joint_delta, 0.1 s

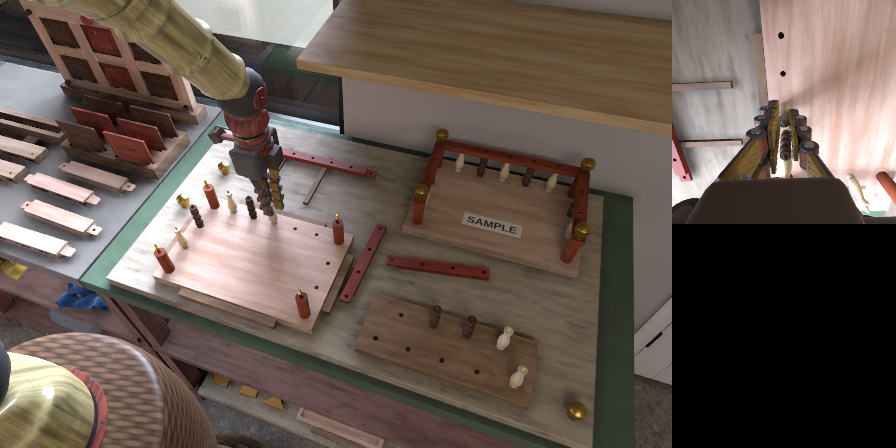R joints 22 17 33 96 0 32 83, 528 -199 905, 2 -1 -100, -96 26 -2, 11. Torso joints 252. Camera -93 -439 1623, 62 11 -77, 11 -99 -5

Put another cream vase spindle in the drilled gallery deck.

R498507500496498504503521
